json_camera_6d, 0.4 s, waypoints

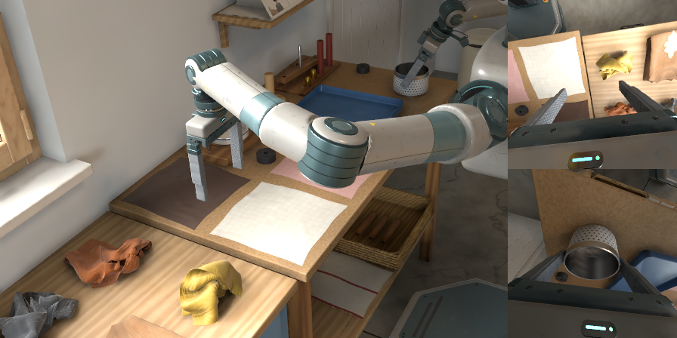R 530 -318 2156, -36 66 66, -41 52 -75, 127. L -73 20 1390, 7 84 54, -53 49 -69, 128. Base. Camera 990, -7 -84 -54
{"right": {"position": [0.530, -0.318, 2.156], "rotation": [0.836, 0.542, -0.088, -0.413, 0.516, -0.750], "gripper": 0.127}, "left": {"position": [-0.073, 0.020, 1.390], "rotation": [0.847, 0.232, -0.479, -0.527, 0.493, -0.693], "gripper": 0.128}, "base": [0.000, 0.000, 0.000]}

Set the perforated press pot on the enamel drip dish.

{"right": {"position": [0.531, -0.311, 2.159], "rotation": [0.836, 0.543, -0.084, -0.412, 0.519, -0.749], "gripper": 0.127}, "left": {"position": [-0.072, 0.020, 1.390], "rotation": [0.847, 0.233, -0.478, -0.527, 0.493, -0.693], "gripper": 0.128}, "base": [0.000, 0.000, 0.000]}
